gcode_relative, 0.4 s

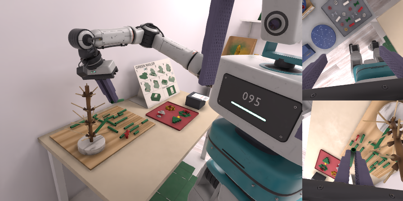R 387 -404 259, -40 -13 -91, 72 -66 -22, 11. L 352 122 502, 0 0 -100, 0 -100 0, 128. Base. Camera 544 249 581, -41 -80 -43, -91 42 8

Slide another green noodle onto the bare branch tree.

T1 G91 G1 X70.6 Y83.4 Z-7.7 A6.3 B-3.5 C9.0 S0.1
